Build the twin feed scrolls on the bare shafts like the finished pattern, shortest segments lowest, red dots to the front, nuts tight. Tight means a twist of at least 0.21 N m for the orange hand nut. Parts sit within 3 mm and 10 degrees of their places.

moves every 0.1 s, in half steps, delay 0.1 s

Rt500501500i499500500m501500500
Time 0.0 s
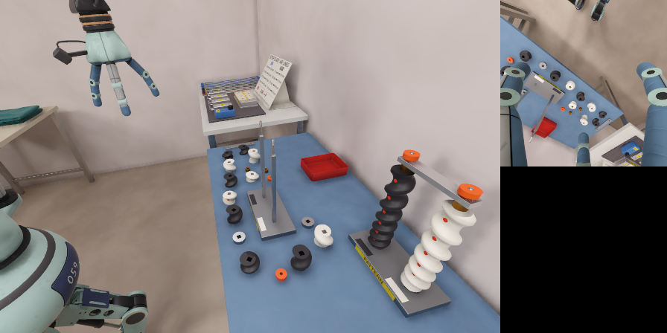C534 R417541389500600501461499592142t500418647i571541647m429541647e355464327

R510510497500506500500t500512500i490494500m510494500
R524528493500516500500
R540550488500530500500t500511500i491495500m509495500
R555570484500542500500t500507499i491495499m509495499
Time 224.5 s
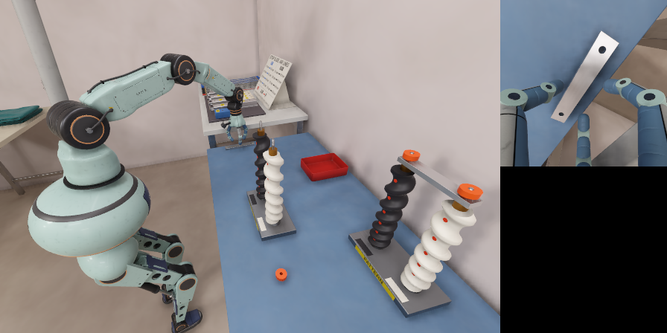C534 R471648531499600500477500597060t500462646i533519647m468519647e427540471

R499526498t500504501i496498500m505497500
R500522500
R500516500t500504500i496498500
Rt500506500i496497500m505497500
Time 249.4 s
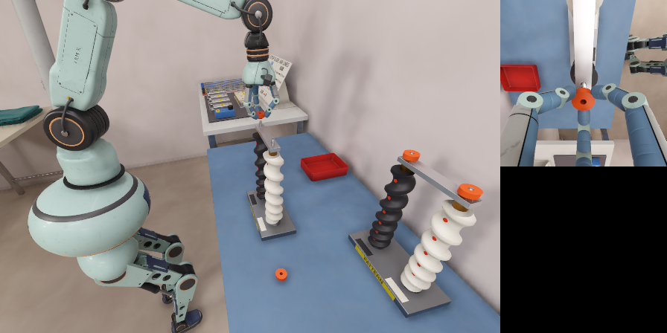C534 R500566415500600500404500530026t500480646i517510646m481512646e417477408

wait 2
R500500500
R500502500
R500506500
R500508500i490496496m511493495
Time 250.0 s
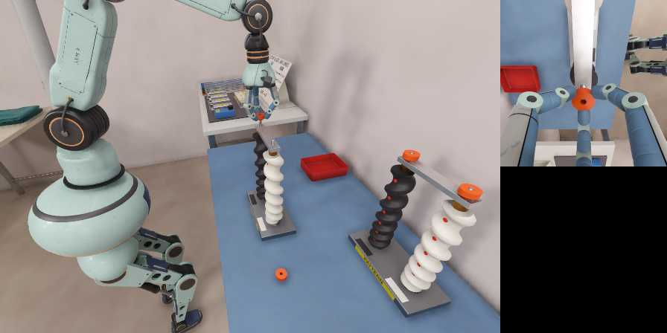C534 R500567414500600500405500530026t500480646i517510646m481512646e417477408

R500510500
R500510500
R500510500
R500510500
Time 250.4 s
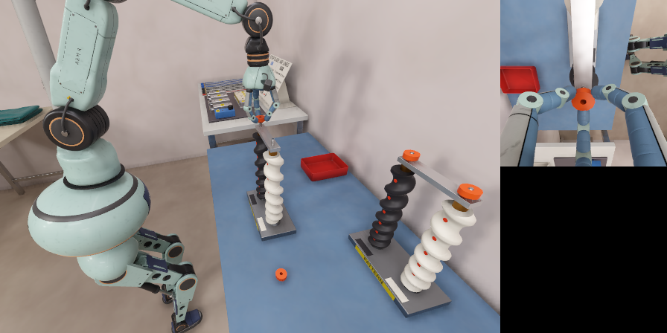C534 R500569414500600500405500530026t500480646i517510646m480511646e418477408

R500510500
R500508500
R500506500
hold
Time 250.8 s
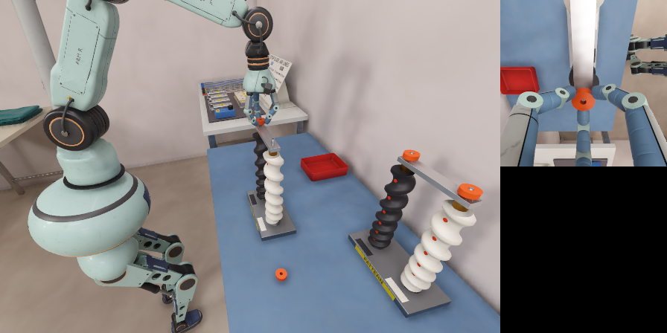C534 R500571414500600500405500530026t500480646i517510646m480511646e418478408

hold
hold
R500500500499514498500
R500500500499538498500
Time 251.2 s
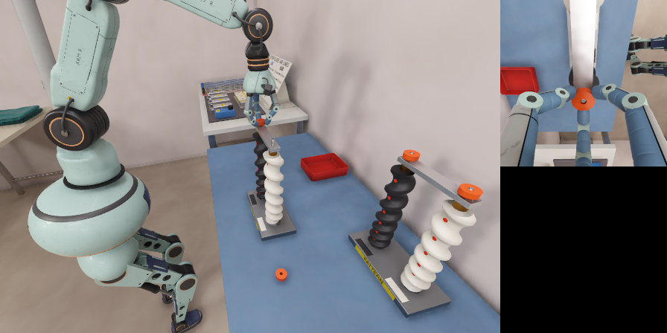C534 R500571414500600500405500531026t500480646i517510646m480511646e418478408

R500502500500566500500
R500502500500592500500
R501502502499606498500
R501502502499610498500
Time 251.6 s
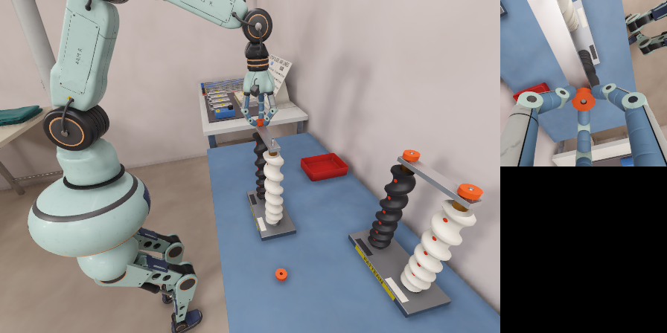C534 R500571414500600500436500577026t500481646i518510647m481512646e418478408

R500502500500608500500
R502502499500608500500
R502502499499610498500
R502504499499612498500
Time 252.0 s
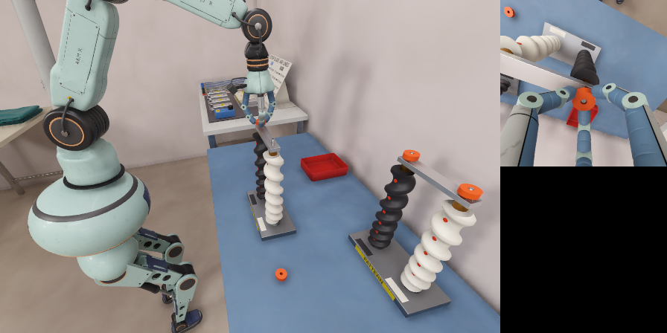C534 R500571414500600500513500599026t500481646i518510647m481512646e418478408

R502504499502608499500
R503502498500608500500
R503502498499610498500
R503502498499610498500
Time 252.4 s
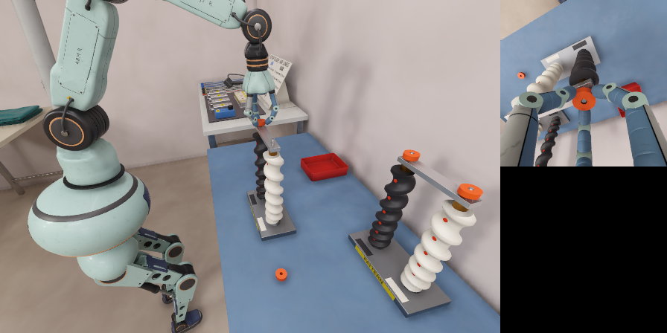C534 R500571415500600500581500559026t500481646i519510647m482512646e418478408

R502502496499610498500
R502502496500608500500
R501502497500608500500
R501502497499610498500
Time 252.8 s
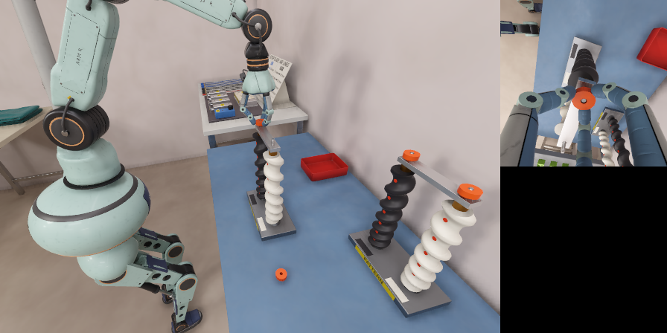C534 R500571415500600500598500481026t500480646i519509647m482512646e418478408

R500502496499610498500
R500502496499610498500t500507497i487497495m509492495
R500502496500608500500
R500502496500610500500
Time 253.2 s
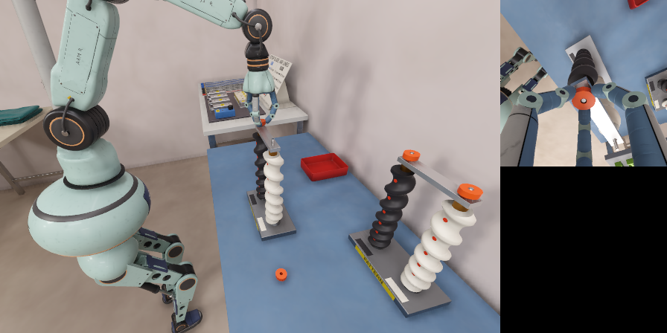C534 R500571415500600500552500415026t500480646i519509647m482511646e418478408

R498502497499610498500
R498502497499610498500
R498502497500610500500
R499502498500608500500i488498496m509493495
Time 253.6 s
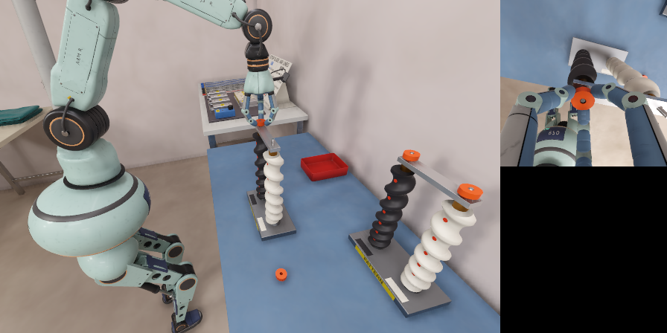C534 R501571414501600500473500404026t500479646i518509646m482511646e418478408

R499502498498610501500
R497502499498610501500
R497502499500584500500
R498502501499542498500
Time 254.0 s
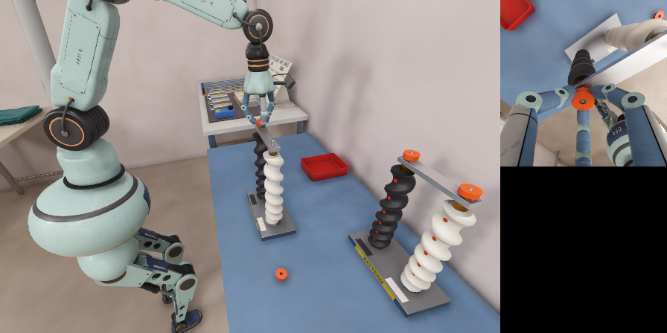C534 R500571414500600500412500452026t500479646i517510647m481510646e418478408

hold
hold
hold
R498502501501496502500t500504499i495498498m505497498
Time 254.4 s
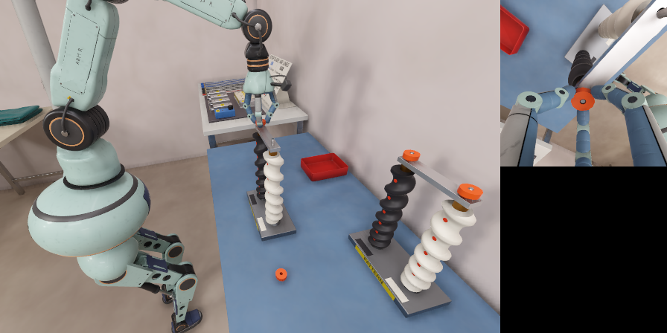C534 R500571414501600500407500462026t500480646i517510647m481510646e418478408

R498500501501488502500t500499500i499500500m501500500
R499500503501450502500t500498500i502501500m498501500
R499502503501410502500t500496500i504502500m497502500
R498502501501392502500t500496500i504502500m496503500
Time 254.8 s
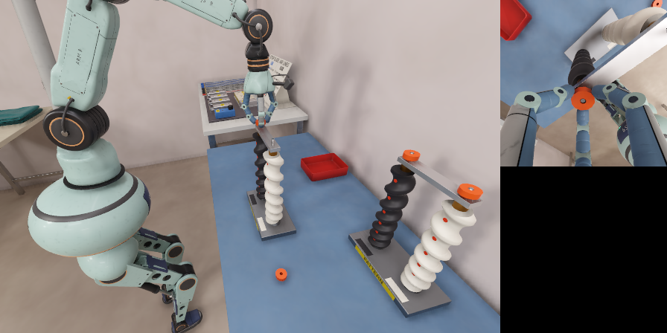C534 R500571415500600500427500432030t500476647i519511647m479511646e418478408

R500500500501390502500m498502500
R500498500500390500500i503502500
R500500500502390499500t500499500
R500500500503390501500t500499500m499501501
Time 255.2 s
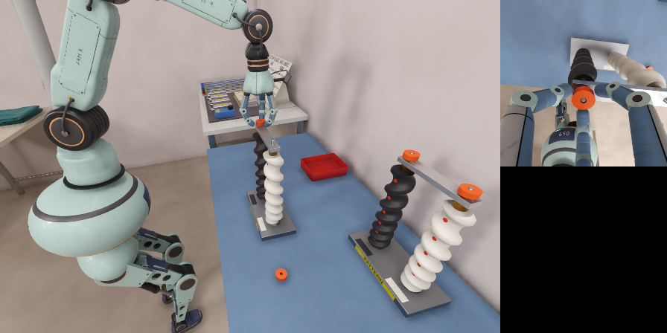C534 R500571415500600500500500400037t500473647i523513647m477513646e418478408

R500500500501388502500i501501500
R500500500500390500500
R500500500500390500500
R500500500501390502500
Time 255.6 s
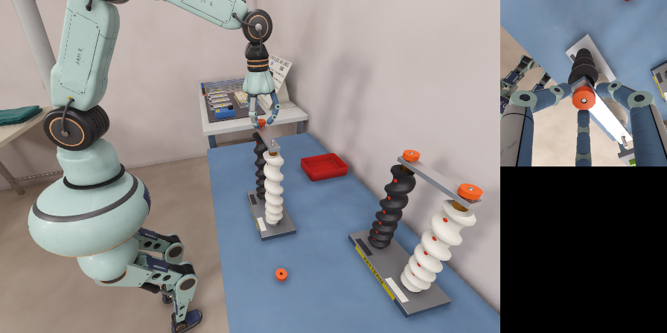C534 R500571415500600500575500434039t500473647i524514647m476514647e418478408

R500500500501392502500
R502500499501390502500
R500500500500390500500
R500500500500390500500
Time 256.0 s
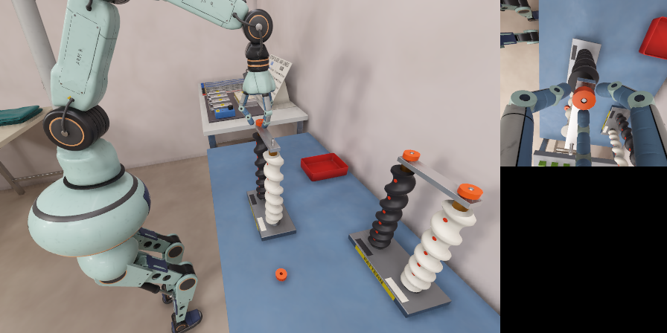C534 R500571414500600500600500509039t500473647i524514647m476514647e418478408

R500500500501388502500
R500500500501388502500
R500500500501392502500
R500500500500390500500
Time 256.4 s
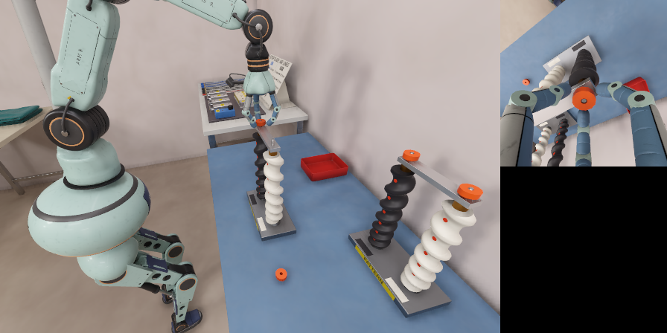C534 R500571414499600500560500580039t500473647i524514647m476514647e418478408

R500500500500390500500
R500500500501390502500
R500500500501390502500
R500500500500390500500
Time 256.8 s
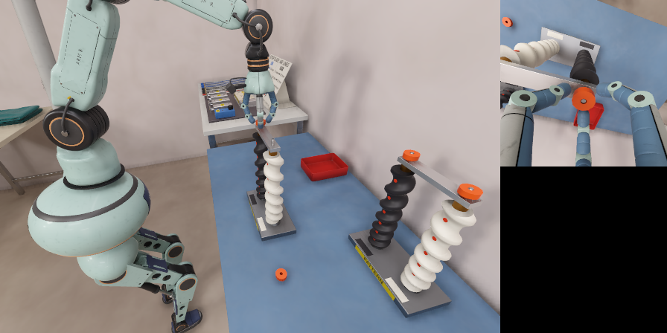C534 R500571414499600500482500598039t500473647i524514647m476514647e418478408

R500500500500390500500t500505500i495497500m505497500
R500500500501388502500
R500500500501392502500t500505500m505497500
R500500500502408499500t500505500i495497500m505497500
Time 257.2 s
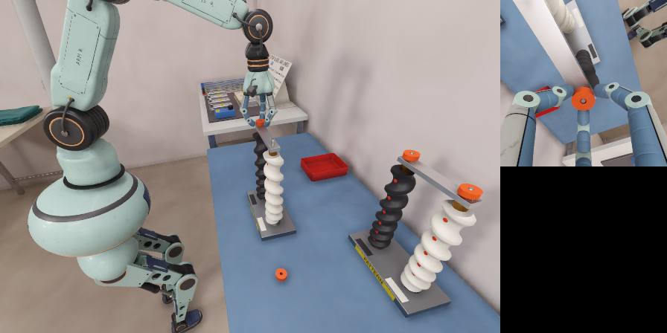C534 R500571414499600500416499554030t500477647i519511647m479511647e418478408

R500500500502432499500t500505500i495497500m501500500
R500500500500464500500t500502499i497498498m503499498
R500500500500492500500t500505497i493495496m508497496
R501500502500524500500t500508496i490493494m513494494
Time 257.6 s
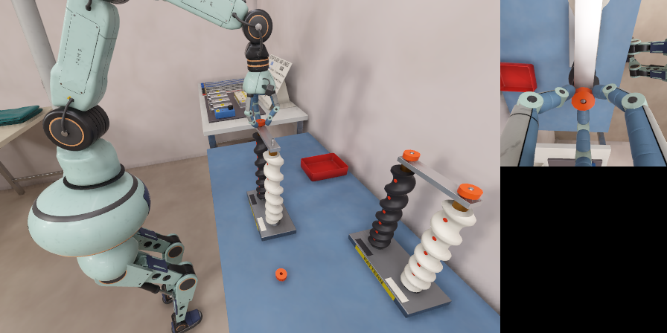C534 R500572414500600500403500525027t500479647i518511647m481511647e418478408

R500500500500552500500t500509496i489493494m513493494
R500500500500582500500m511492495
R500498500500600500500i488496495
R500498500498608501500m510492495
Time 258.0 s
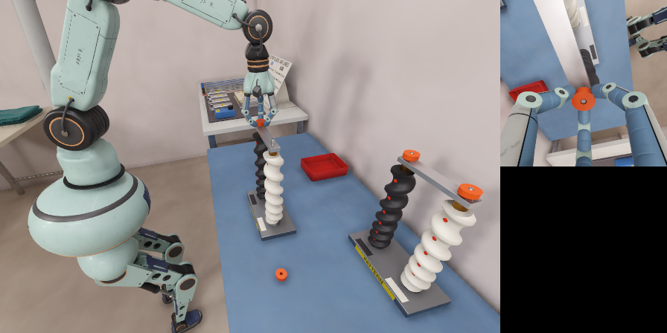C534 R500572414500600501431499572026t500479646i518509646m482511646e418478408

R500498500497612499500
R500500500499610498500
R500500500499610498500
R500498500500612500500
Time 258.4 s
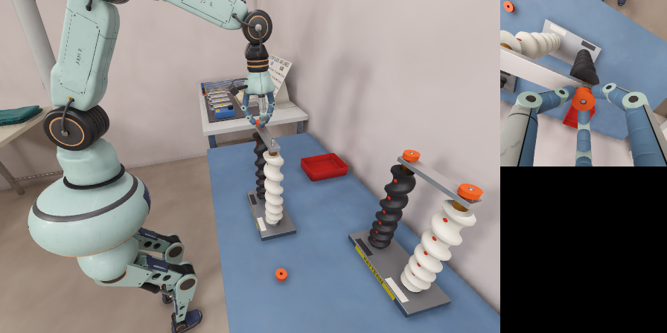C534 R500572415500600500507500600026t500480646i518510646m482511647e418478408

R502498499500610500500
R502500499500610500500
R500500500499612498500
R502498499499612498500
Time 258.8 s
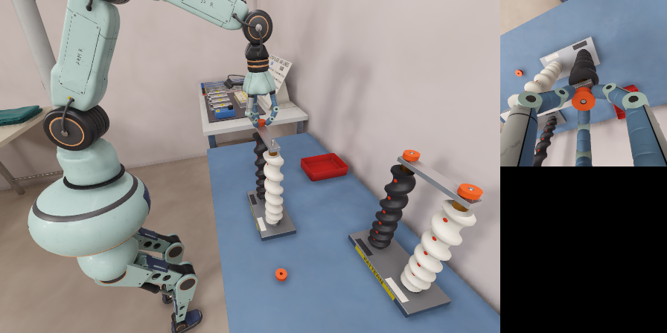C534 R500572415500600500579500562026t500480646i518510647m482511647e418478408

R501498497500610500500i487496495m510491495
R499500498500610500500
R499500498498610501500
R499498498498612501500
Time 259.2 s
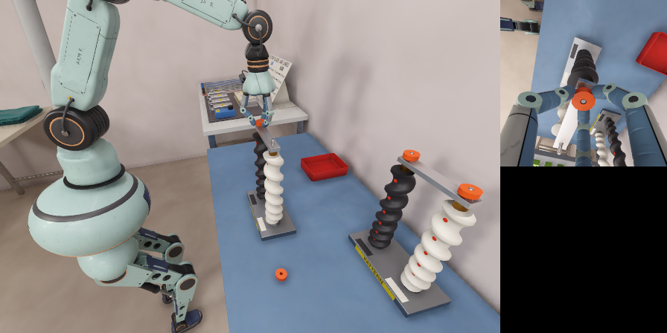C534 R500572415499600500599501484026t500480646i518510647m482510647e418478408

R499500498499610498500
R499500498499610498500
R499498498500610500500
R499500498500612500500
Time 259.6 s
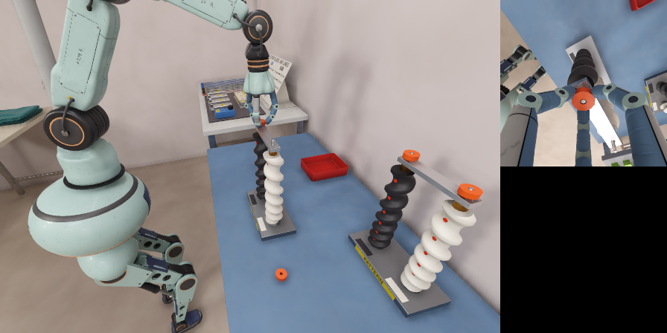C534 R501572415500600500555500417026t500479646i518510647m481510647e419478408

R497500499499612498500
R497500499499610498500
R497500499500610500500
R497500499500610500500
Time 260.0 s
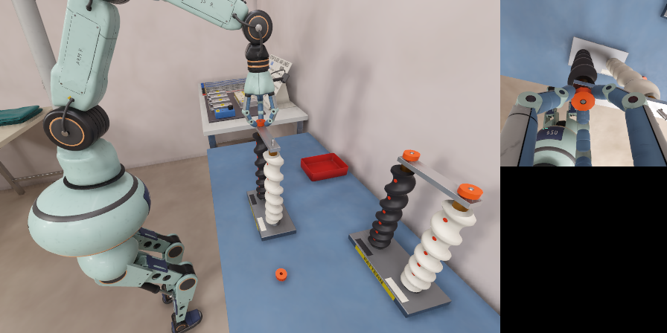C534 R501572415500600500475500403026t500479646i518510647m481510647e418478408

R497500499498612501500
R497500499498610501500
R498500501500604500500
R498500501500564500500
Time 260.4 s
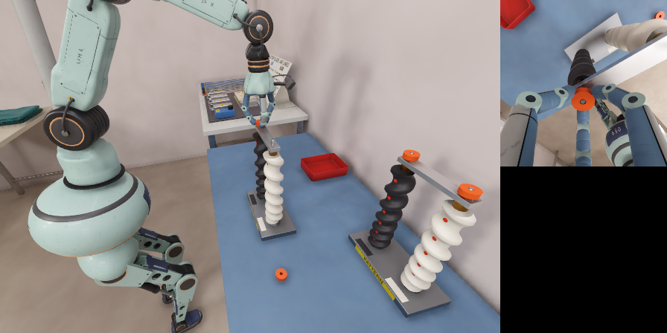C534 R500572414499600500413500451026t500479646i517510647m481510647e419478408

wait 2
R498500501500500500500
Rt500506497i491498496m508494496
R499498503500498500500t500502499i497499499m503498499
R499496503500488500500t500499500i501501500m499501500
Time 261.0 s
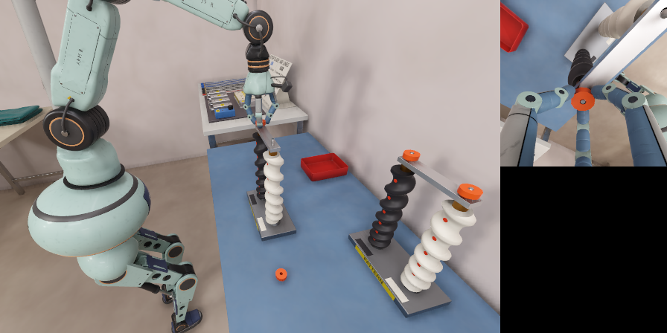C534 R500572414499600500408499460027t500479646i518510647m481510647e419478408

R499498503500450500500t500497500i503502500m497502500
R499498503500412500500t500495500i504502500m495503500
R498500501500394500500t500494500i506503500
R500500500501390502500t500496500i504502500m497502500
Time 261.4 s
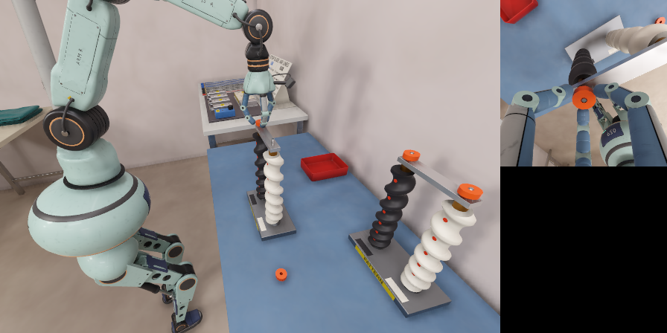C534 R500572415500600500443500418036t500474646i522513647m477512647e418478408

R500500500501390502500t500499500
R500500500503390501500
R500500500503392501500
R500500500500390500500
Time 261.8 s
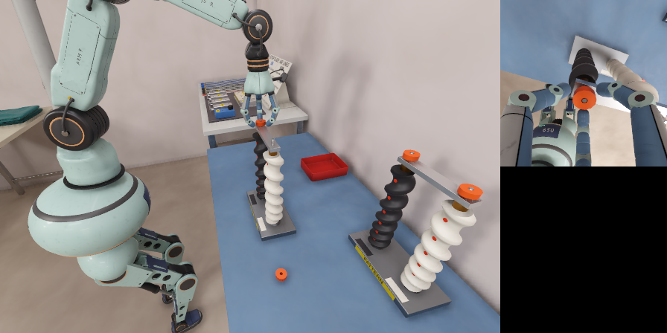C534 R500571415499600500521501402040t500473646i524514647m476513647e418478408

R500500500500390500500
R500500500501390502500
R500500500501390502500
R502500499501390502500
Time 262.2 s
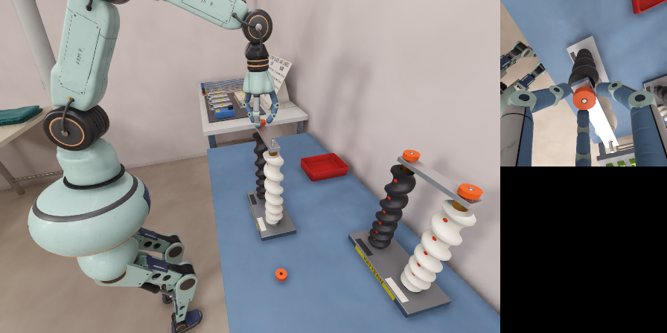C534 R500572415499600500586501450040t500473646i524514647m476513647e418478408

R500500500501390502500
R500500500500392500500
R500500500502392499500
R500500500501390502500
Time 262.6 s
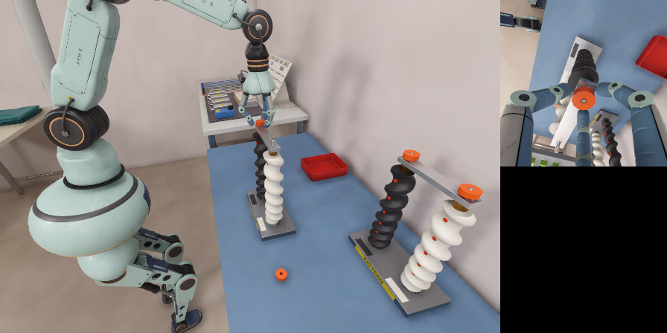C534 R500572415500600500596500530040t500473646i524514647m476513647e418478408

R500500500501390502500
R500500500501392502500
R500500500500390500500
R500500500500390500500
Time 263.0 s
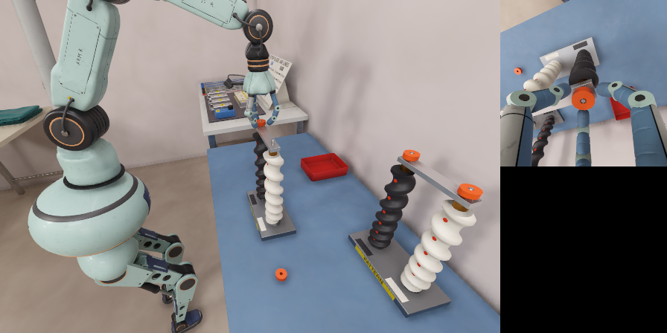C534 R500572415499600500543500590040t500473646i524514647m476513647e418478408

R500500500501390502500
R500500500501390502500
R500500500500392500500
R500500500502392499500t500504500i495497500m505498500
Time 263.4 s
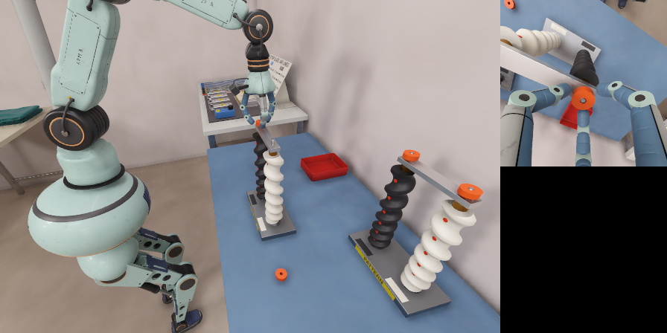C534 R500572415499600500463500593040t500473646i524514647m476513647e418478408

R500500500503390501500
R500500500501392502500t500504500i495497500m505498500
R500500500500410500500t500504501i495497500m505497500
R500500500500432500500t500504501i495497500m505497500
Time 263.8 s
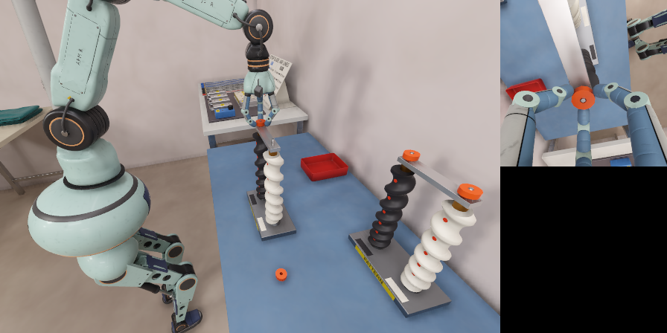C534 R500572415499600500409499541030t500477647i520512647m481511647e418478408

R500500500500464500500t500499500i499499499m505497500
R500500500500494500500t500503498i496497498m504498498
R500500500500526500500t500507497i492495496m508496496
R500500500499552498500t500508497i490494496m508496495
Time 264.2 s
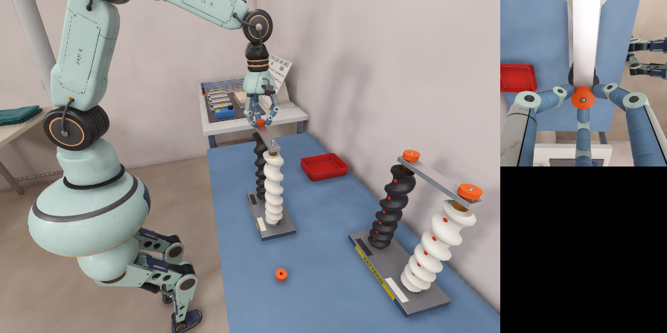C534 R500572415499600500406499534027t500477647i519510647m483510647e418478408

R500500500499580498500
R500500500500600500500i490496496m507494496
R500500500500608500500t500507497m508494496
R500500500500612500500t500508497i489495495m509493495
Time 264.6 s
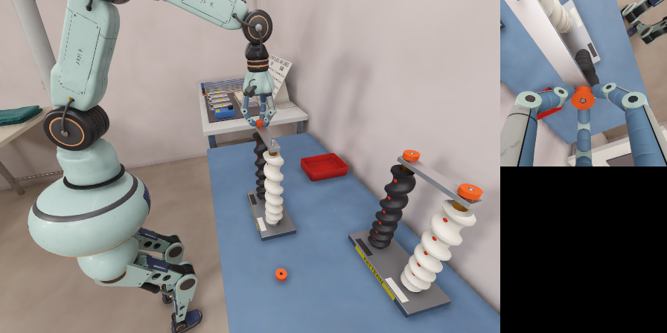C534 R500572415499600500449499586026t500478646i518510647m483510647e418478408

R500498500499610498500i488494495m511493495
R500498500497610499500t500509496i487494494
R500500500500610500500
R500500500500610500500m511492494
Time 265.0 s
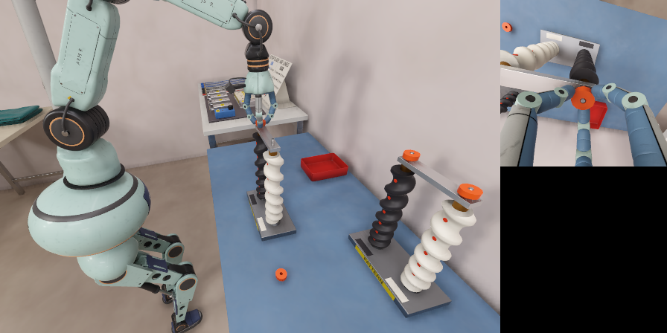C534 R500572415500600500529500596026t500479646i518510647m482510647e418478408

R500498500500610500500i488495494
R500500500499610498500
R499500498499610498500
R499498498500610500500
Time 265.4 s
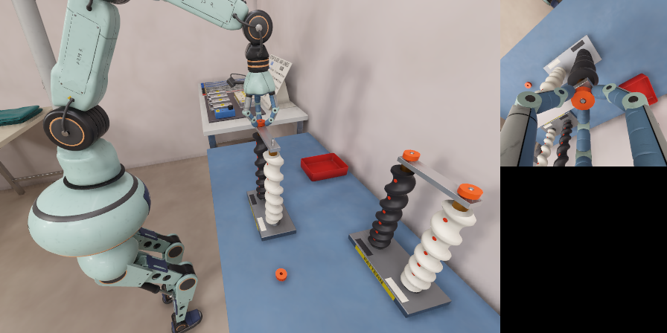C534 R500572415500600500590500543026t500479646i518510647m482510647e418478408

R500498500500610500500
R498498501500612500500
R498498501499612498500
R497500499498610501500
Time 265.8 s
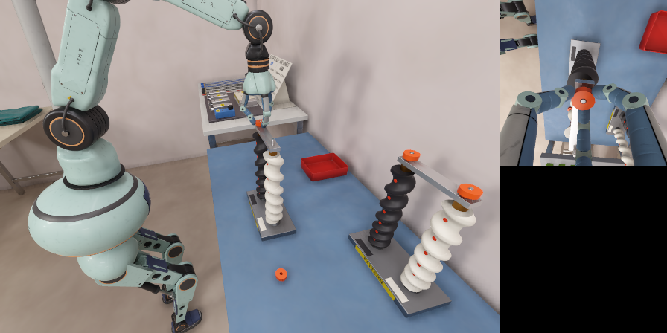C534 R500572415500600500593500462026t500479646i518511647m482511647e418478408

R497498499500610500500
R500498500499610498500
R498498501499608498500
R498498501500610500500
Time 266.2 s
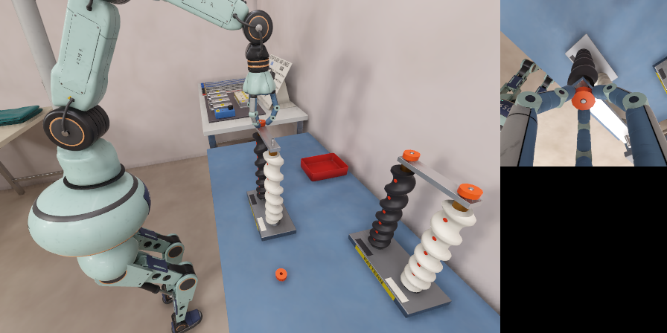C534 R500572415500600500535500406026t500479646i518511647m482511647e418478408

R498500501500610500500
R498500501500612500500
R498498501499612498500
R498498501497610499500
